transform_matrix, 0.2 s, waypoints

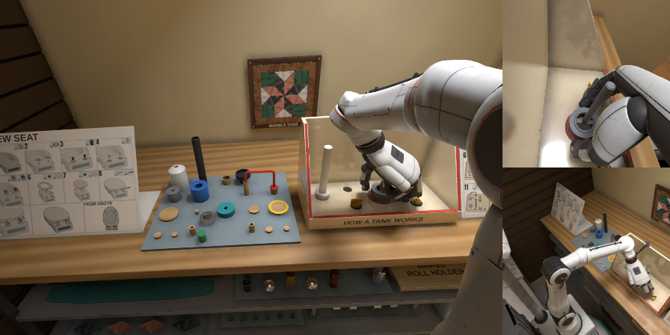R 556 -149 63, 31 -3 -95, -42 -90 -11, 61, tips 18 26 176, 35 108 178, 9 108 177, -14 59 82, -31 58 74. Base. Camera -14 215 531, 84 1 -54, -2 -100 -5
matrix: 0.854 -0.419 0.309 0.556 -0.431 -0.902 -0.032 -0.149 0.292 -0.106 -0.951 0.063; gripper: 0.061; thumb: 0.018 0.026 0.176; index: 0.035 0.108 0.178; middle: 0.009 0.108 0.177; ring: -0.014 0.059 0.082; little: -0.031 0.058 0.074
base: 0.000 0.000 0.000

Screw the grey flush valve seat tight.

matrix: 0.952 -0.024 0.305 0.555 -0.057 -0.993 0.099 -0.150 0.300 -0.111 -0.947 0.064; thumb: 0.020 0.025 0.176; index: 0.034 0.108 0.178; middle: 0.009 0.108 0.178; ring: -0.014 0.059 0.086; little: -0.030 0.056 0.077
